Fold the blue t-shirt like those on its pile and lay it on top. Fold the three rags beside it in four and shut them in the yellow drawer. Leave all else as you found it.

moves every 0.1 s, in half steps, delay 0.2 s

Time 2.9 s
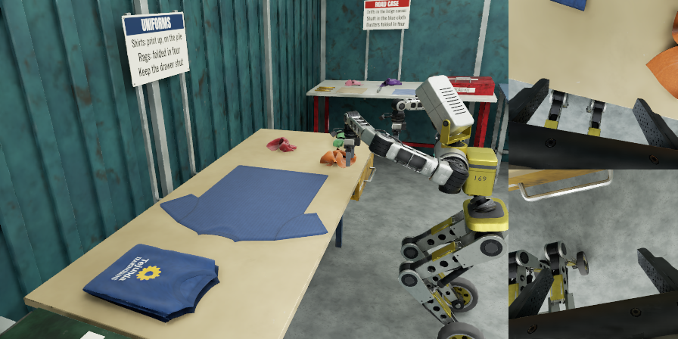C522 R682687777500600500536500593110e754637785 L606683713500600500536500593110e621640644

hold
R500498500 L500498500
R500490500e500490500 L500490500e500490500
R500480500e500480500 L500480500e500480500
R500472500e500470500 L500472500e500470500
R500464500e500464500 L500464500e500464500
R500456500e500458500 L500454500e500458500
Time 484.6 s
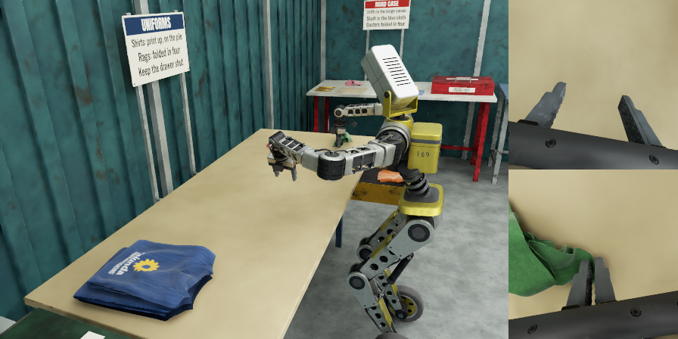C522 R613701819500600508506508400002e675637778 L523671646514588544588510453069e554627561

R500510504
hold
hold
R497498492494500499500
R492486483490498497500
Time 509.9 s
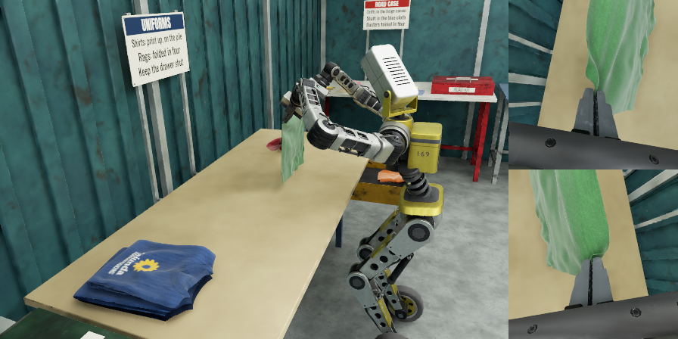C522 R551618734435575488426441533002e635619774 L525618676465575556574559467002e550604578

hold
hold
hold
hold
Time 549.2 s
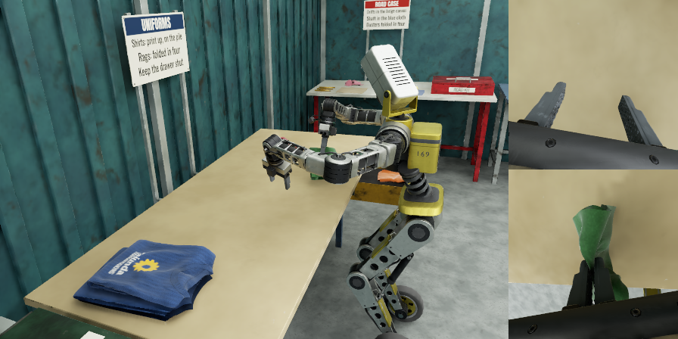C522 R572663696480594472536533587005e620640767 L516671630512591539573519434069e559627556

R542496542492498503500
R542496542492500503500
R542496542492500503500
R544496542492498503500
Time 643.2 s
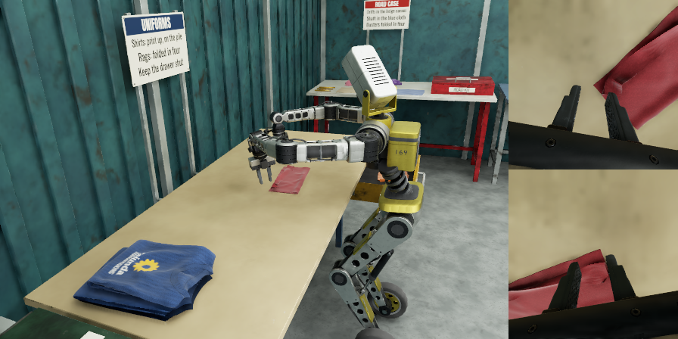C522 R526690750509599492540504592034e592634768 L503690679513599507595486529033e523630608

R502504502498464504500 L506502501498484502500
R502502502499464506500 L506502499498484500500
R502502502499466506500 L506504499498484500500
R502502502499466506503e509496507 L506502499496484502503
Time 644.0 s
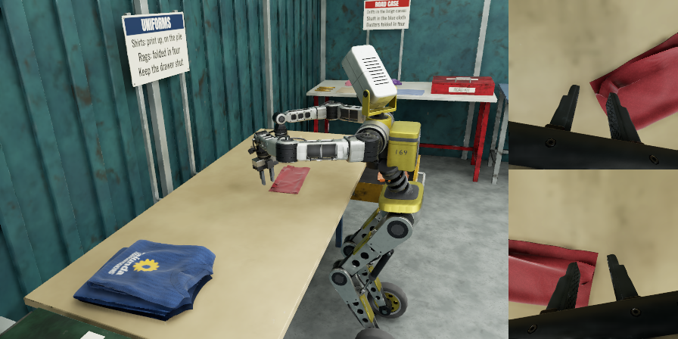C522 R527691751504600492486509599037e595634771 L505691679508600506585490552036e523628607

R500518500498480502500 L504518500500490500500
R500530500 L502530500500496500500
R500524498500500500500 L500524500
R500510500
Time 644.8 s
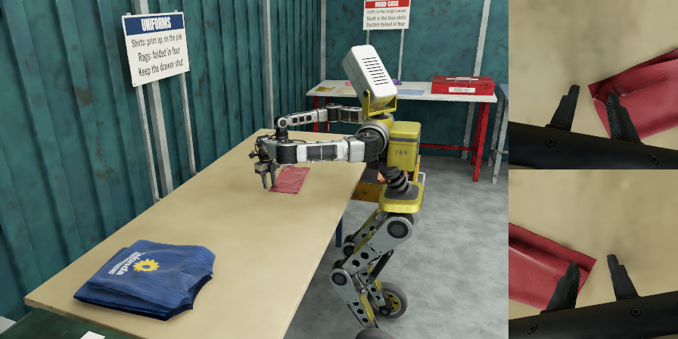C522 R527696751503600491468509594037e596637771 L506696679507600505580491559036e523630607

R509494493502480504500 L506496501500524504500
R511496493502476504500 L508494501500530504500
R511496493502474504500 L510494501500530504500e500488502
R513494493502474504500e507492507 L508494501500530504500
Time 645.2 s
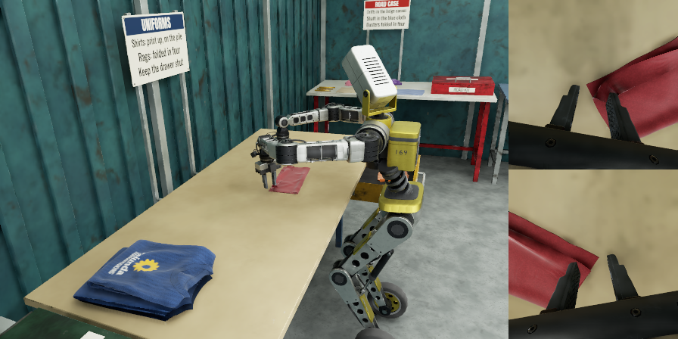C522 R529695750501600493456507590037e598637773 L507695679506600505588493546036e523630607

R513494491502474504500e511488509 L508494503500530504500
R511494491502476504500 L510496501500530504500
R511496493502476502497 L510496501498528504497
R513494493502474502497 L508494501500528504500
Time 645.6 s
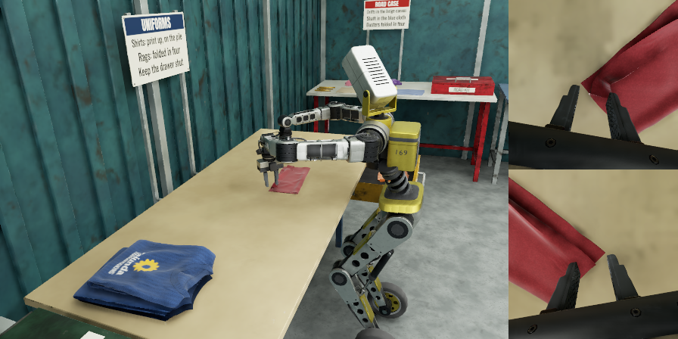C522 R531694748499600495440503580037e600635774 L510694679504600504597496525036e523628607

R513496493502474504500 L508496503500530504500
R513498491502474504500 L508498501501532506500
R513502489500472504500 L510500503503534506500
R515502488501470506500 L510502503504536504500
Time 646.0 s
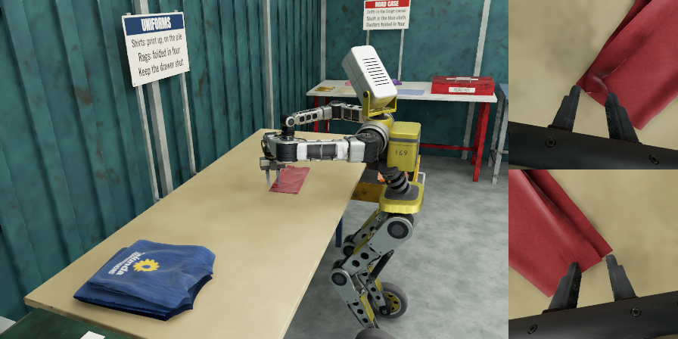C522 R534693746498600497425500567034e602635776 L511693679501600503600499503033e523628607

R515502488501470506500 L512504503504536504500
R513502489500470504500 L512504503502536504500
R513502489500470504500 L510504503502534504500e500498498
R515502490501470506500 L510502503504534504500e501494492
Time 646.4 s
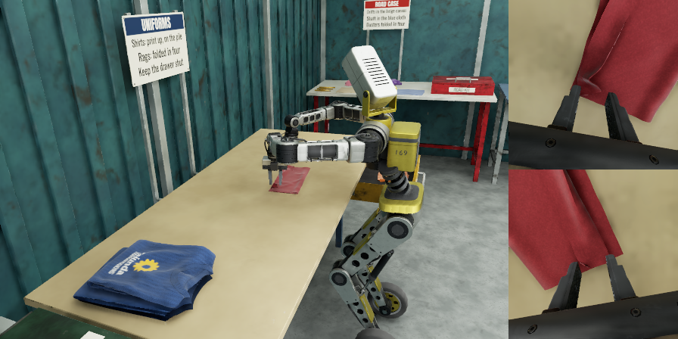C522 R537693744495600497412497548034e605636778 L514694680499600506597503476033e523629606

R515504490499472506500 L512502501504534504500
R509502493498484502500 L508502501502522502500
hold
hold
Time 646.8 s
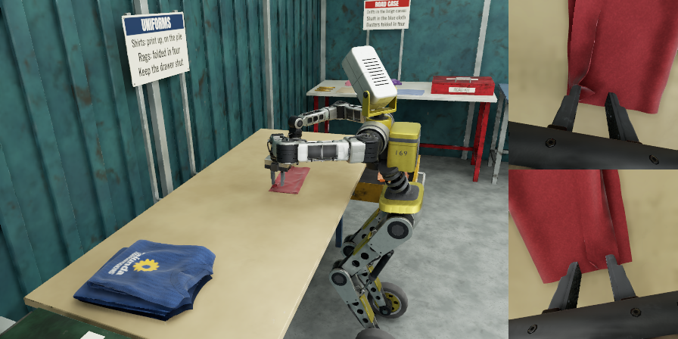C522 R540694742492600495405494531034e608636779 L516694681498600509589506455033e523628604

R498502500500500500500
L500502500
R502508500502500500500 L500506500498498500500
R502514502504500500500 L500512500
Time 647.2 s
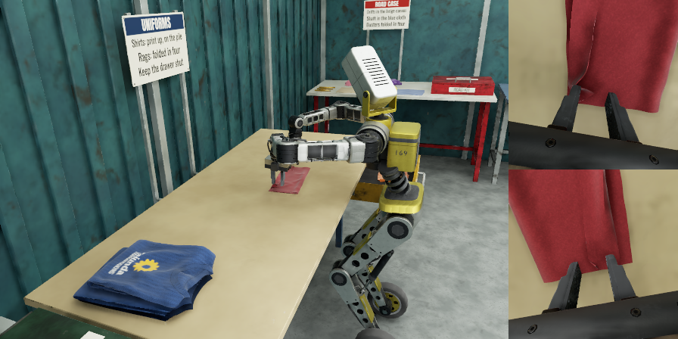C522 R540694742492600495405494531034e607636779 L516694681498600509589506455033e523628604

R502516502 L500516500498500500500
R502516504504500498500 L500516498
R504518504 L500514500498500500500
R502516502 L500514500
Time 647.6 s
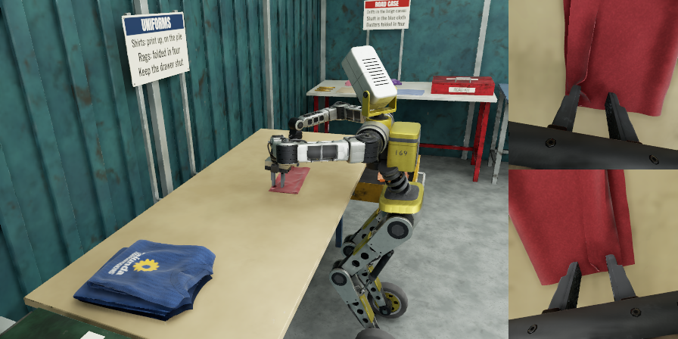C522 R540697742493600497405494531034e607637779 L516697681498600508589505455033e523630605

R500510502502500500500e500496500 L500510500
hold
hold
hold
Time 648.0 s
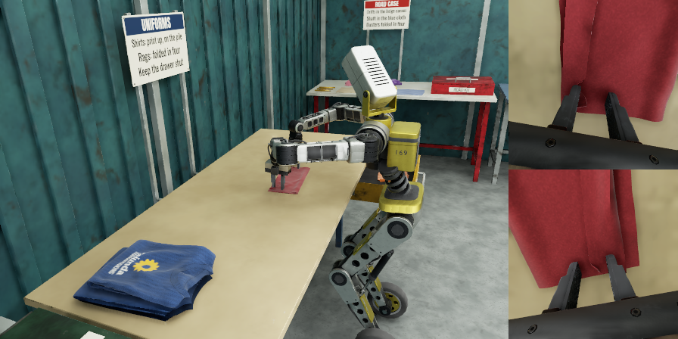C522 R541699743493600499405494530034e607637779 L516699680498600507589505455033e523630606

R500500500500500500497 L498500500500500500496
R498498500500500500494 L498498500500500500493
R496498500 L498498502
R496500502500500500497 L496500502500500502497
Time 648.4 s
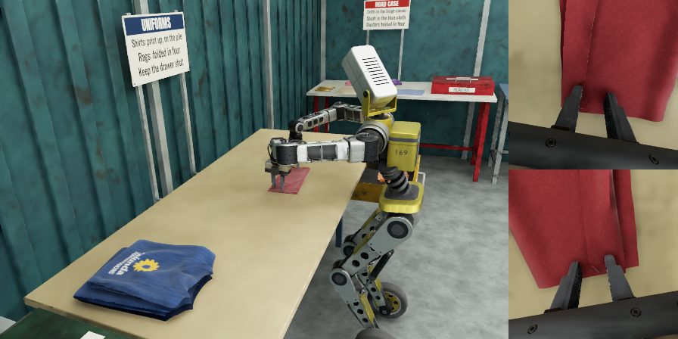C522 R540699743494600499405494530028e607637778 L516699680498600507589505455026e523630606

R496500502 L496500502
R496500500500500500497 L498500502500500500497
R496500500 L498500502
R496500500500500500497 L498500500500500500497
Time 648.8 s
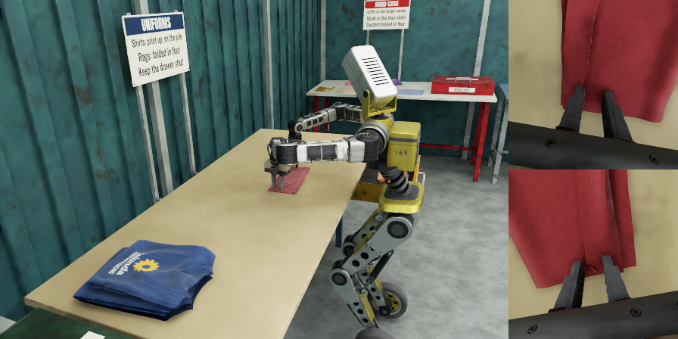C522 R540699743494600499405494530022e606637778 L515699681497600507589506455020e523630606

R496500500 L496500500
R496500500500500500496 L496500502
L496500502
R498500502500500500497 L498500502500500500495
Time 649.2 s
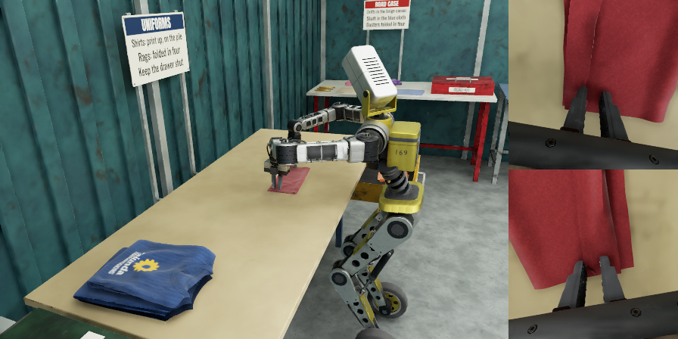C522 R539699743494600499405494530015e606637778 L514699681497600507589506455017e523630607

R496500502 L498500500
R496500500500500500497 L496500500500500500497
R496500500 L496500500
R496500502500500500495 L498500502500500500491
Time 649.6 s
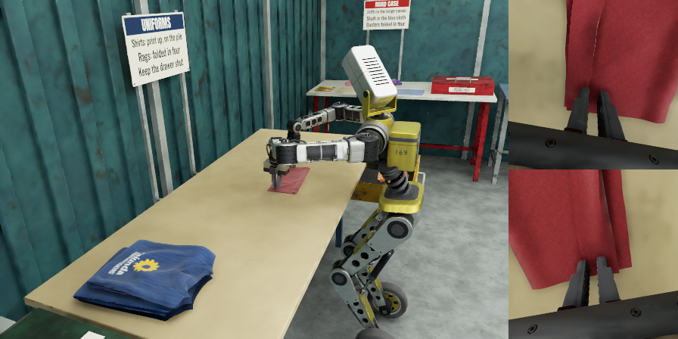C522 R538699743494600499405494530007e605637778 L514699682497600507589506455008e523631607

R496498502 L496500502
R494498501 L494498503
hold
hold
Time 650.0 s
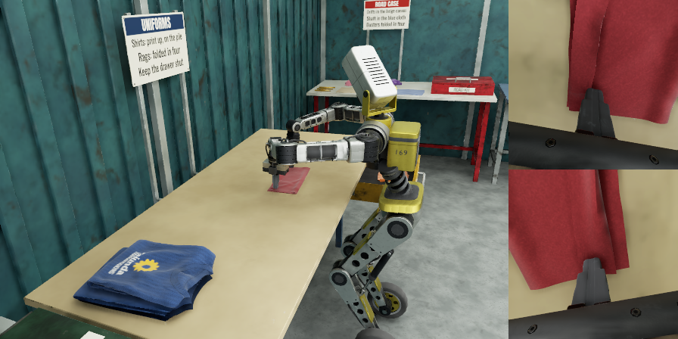C522 R537699744494600499405494530000e605637777 L513699682497600507589506455000e522631608

hold
R504482500500500500509 L502482500500500500510
R510464497500500500515 L508466497500498500515
R517470492 L521470492498494500500
R525486485500502500508 L533486489498490498508
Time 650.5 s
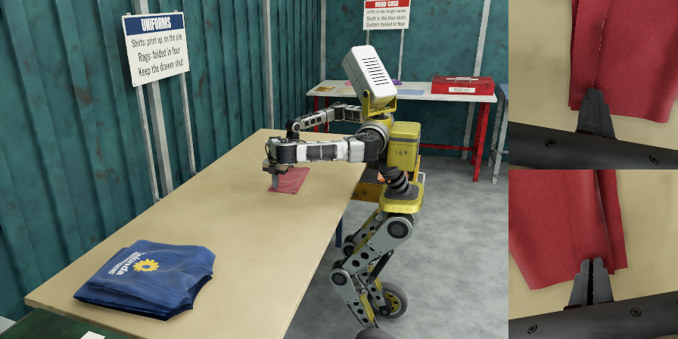C522 R537696744494600499405494530015e605636778 L513696682497600507589506455015e523629607

R528494483 L535494490498486498500
R529494485500500498507 L535494490498486500507
R529496485 L537496490498486500500
R528496483498500498504 L537496488498486500504
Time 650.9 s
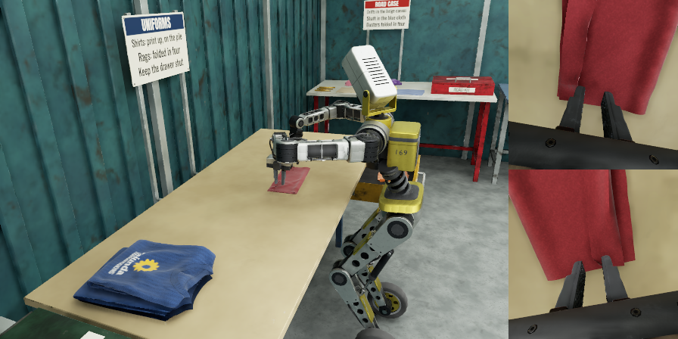C522 R543693741493600499405494531030e608635779 L520693680497600505593505463030e523627605

R530500483 L537500488e501490492
R530506483500500500504e511496505 L539504490500498498504
R530508483500500500500 L541508490
R530506483500500500504 L539508488500500500504
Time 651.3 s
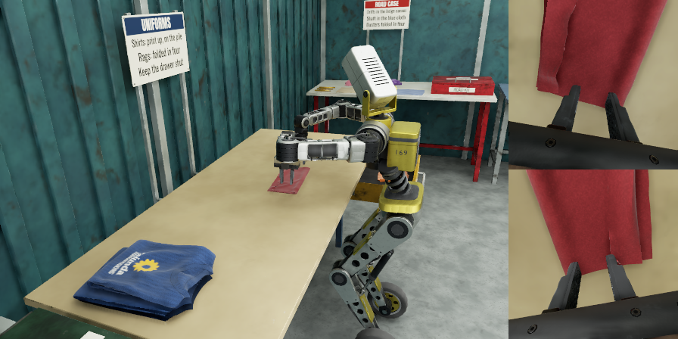C522 R549693737494600498405495531038e611635781 L528692677496600504595505470038e523626604

R532508483 L539508488
R528508483 L537508490
R517512490 L523512494
R508516497 L508516497
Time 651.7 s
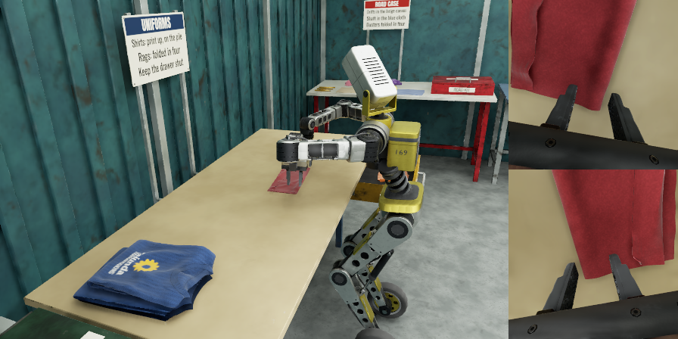C522 R556694733494600498405495531042e613635782 L536694675497600504595505470042e523627603

R502512500
L500504500
hold
hold
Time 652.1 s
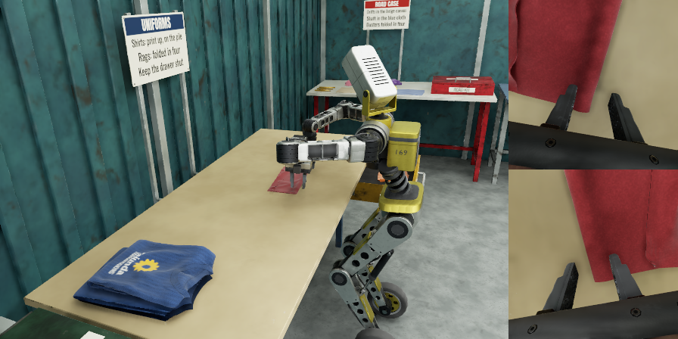C522 R557697732494600498405495531042e614636782 L538696674497600504595504470042e523628603

R494502503500500496493 L494504501498502498493
R490504505499500494486 L488506501498502496486
R488506505499500494500 L486508501497502494500
R490506505499500494500 L488506501497502494500
L492504501
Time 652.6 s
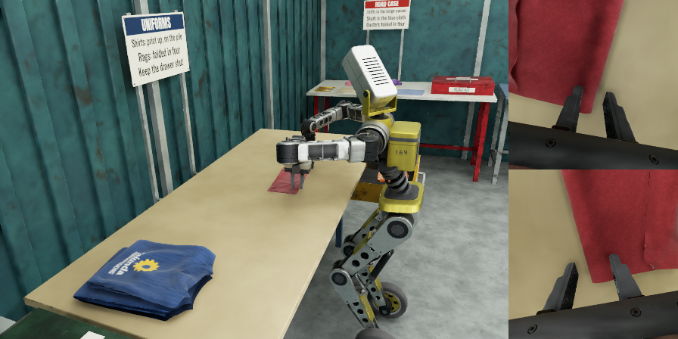C522 R556697733497600498405498531042e612637781 L537697675499600503595502469028e523629604

R498502502
hold
hold
hold
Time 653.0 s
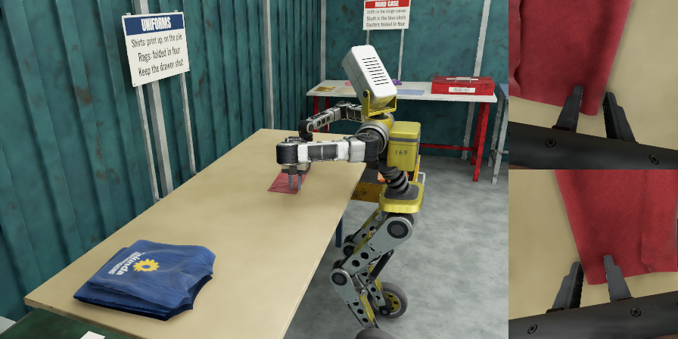C522 R555698734499600498405500531028e611637781 L536698675501600502595500468028e523629604

hold
R500502500
R500506500 L500504500
R500508500 L500506500
R500508500 L500506500
R500510500 L500506500
R500510500 L500508500
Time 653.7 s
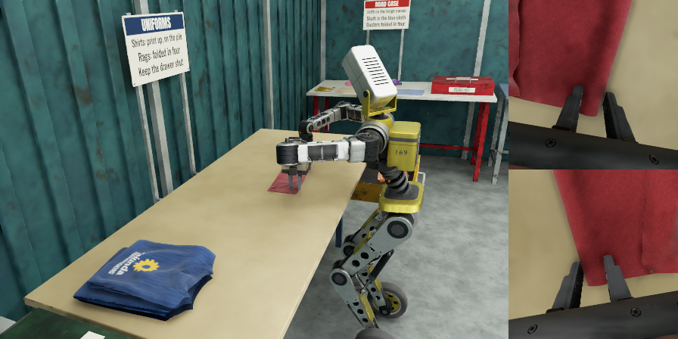C522 R555699734499600498405500531028e611637781 L535699675501600502595500468028e523630604

R500510500 L500510500
R500510498 L500508502
R500512498 L500508502
R500512500500500498500 L500510500
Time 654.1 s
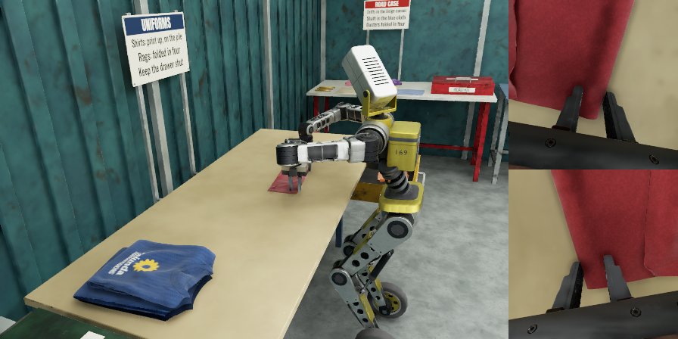C522 R555701734499600498405500531028e611638781 L535700675501600502595500468028e523630604

hold
R500510500
R502510500498500498497 L500510500498500498497
L500508500
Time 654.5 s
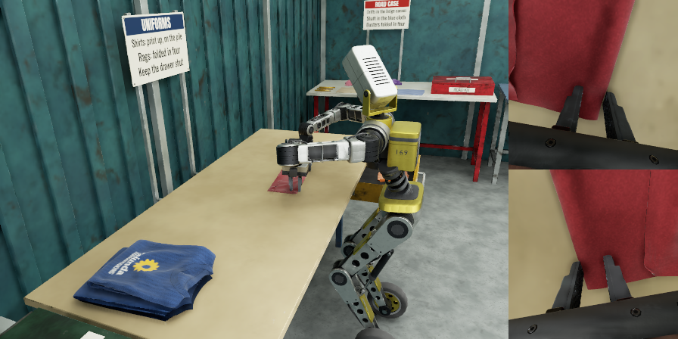C522 R555701734499600499405499531028e611638780 L536700675500600502595501468028e523630604

R502508500
hold
R502510500500500498497 L502508500500500498497
R502510500500500498496 L502506498500500498496
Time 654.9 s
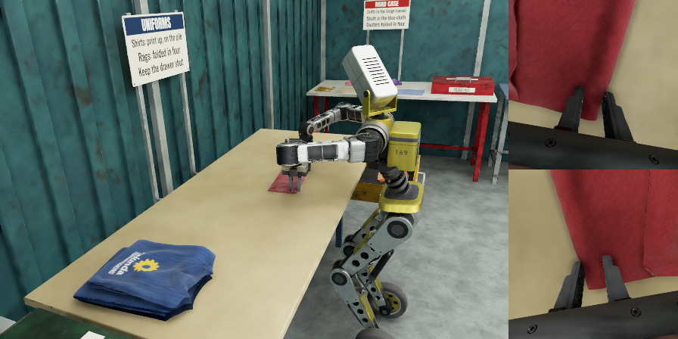C522 R555701734499600498405499531025e611638780 L535701675500600502595501468025e523630605

L502506498
hold
R502508500
L502508500
R502510500498500498497 L502508500500500498497
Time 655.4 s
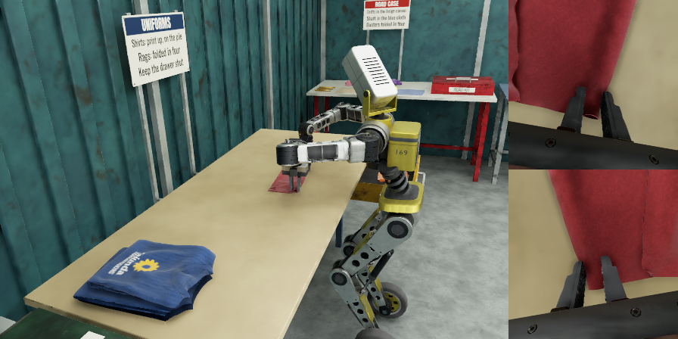C522 R555701734499600499405499531021e611638780 L535700675500600502595501468021e523630605

R502510500498500498496 L502508498500500498496
hold
hold
hold
hold
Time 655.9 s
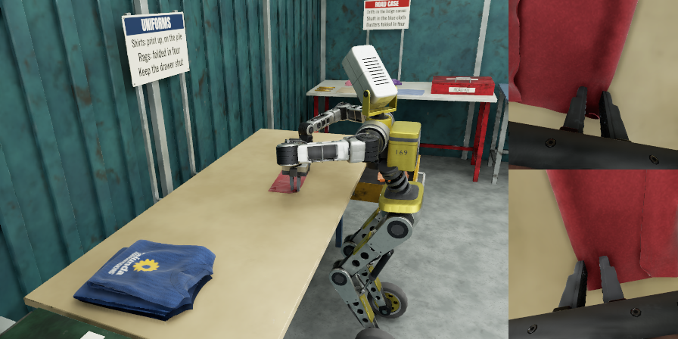C522 R555701734498600498405499531018e611638780 L535700675500600502595501468017e523630605

R504510500500500498497 L502510498500500498497
hold
L502508498
hold
R502510500500500498497 L502508498498500498497
R502508500
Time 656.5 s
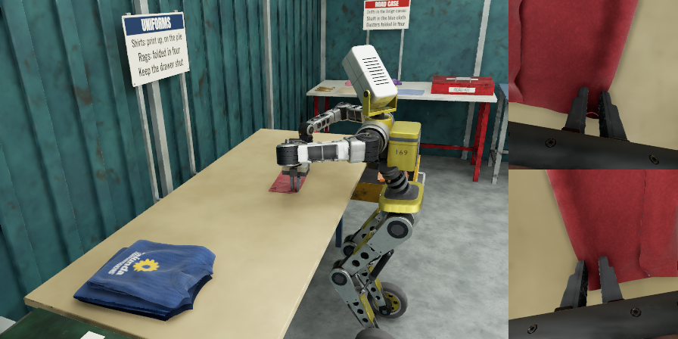C522 R555701734499600498405499531016e611638780 L535700675500600502595501468015e523631604

hold
R500500500500500500500 L500500500500500500500
hold
hold
R500502500
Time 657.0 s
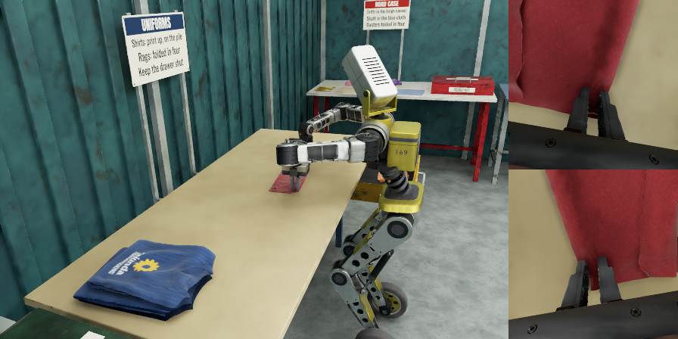C522 R555700734498600499405499531013e611638780 L535700675500600502595501468012e523630605

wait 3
R500504500 L498504500
R500508500 L498508500
R500510500 L500510500
R500512500
hold
hold
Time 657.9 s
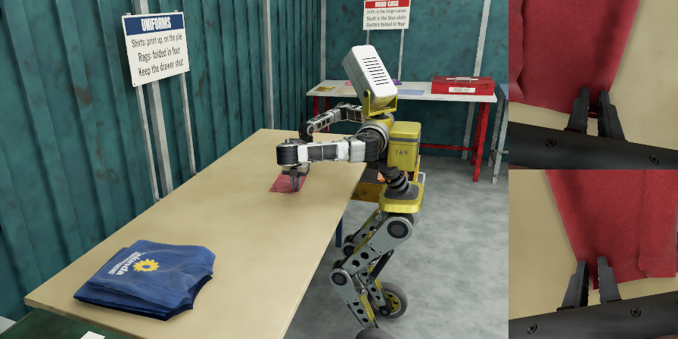C522 R555701734498600499405498531013e611638780 L535700675499600502595501468012e523631605

hold
R500510500
L500508500
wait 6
L500510500
hold
hold
L500508500
hold
hold
hold
L500510500
hold
hold
L500508500
hold
hold
L500510500
hold
hold
L500508500
hold
hold
L500510500
hold
hold
L500508500
hold
hold
L500510500
hold
hold
L500508500
hold
hold
L500510500
hold
hold
L500508500
hold
hold
L500510500
R500510500500500498497 L500510500500500498497
hold
R500510500498500498497
L500508500
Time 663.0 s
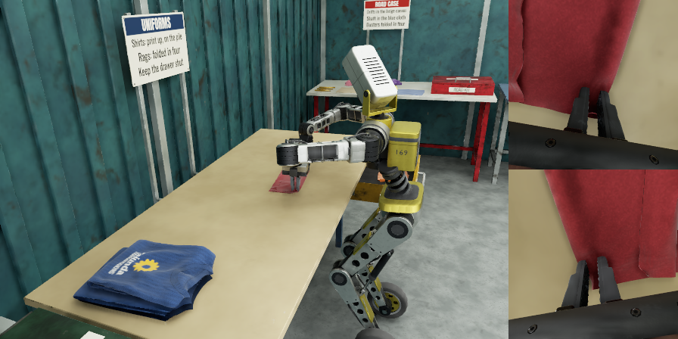C522 R555701734498600499405499531011e610638780 L535700675500600502595501468009e523631605

R500512500500500500495 L500508500500500500495
R500512500500500500495 L500510500500500500495
R502510502
hold
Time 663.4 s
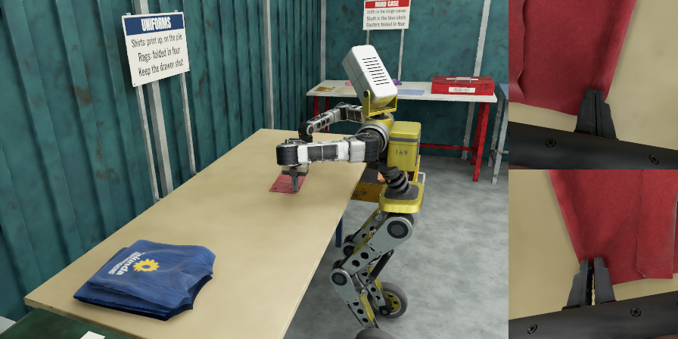C522 R554701734498600499405498531005e610638780 L535700675499600502595501468000e523631605

hold
R502510500500500498490 L500508498
hold
hold
